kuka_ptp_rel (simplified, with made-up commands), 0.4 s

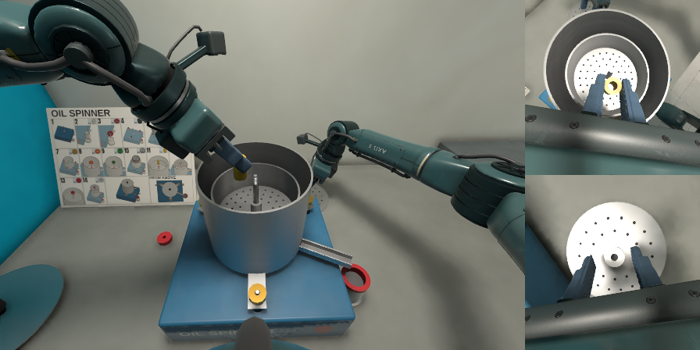R joints 80 27 -86 57 -83 69 -43, 624 -157 49, 12 32 -94, 94 -35 0, 50. L joints 118 42 -90 122 -76 61 23, 394 26 308, 29 -51 -81, -87 -50 0, 21. Torso joints 274. Base. Head -2 38. Camera 116 -3 494, 79 -3 -62, -3 -100 0

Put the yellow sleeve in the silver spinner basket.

R: PTP_REL {A1 -0.04, A2 -0.04, A3 0.01, A4 -0.15, A5 0.03, A6 -0.01, A7 -0.12}
L: PTP_REL {A1 -0.53, A2 -2.09, A3 -0.30, A4 -1.81, A5 -0.75, A6 -0.41, A7 0.22}
L: GRIP(14.2)
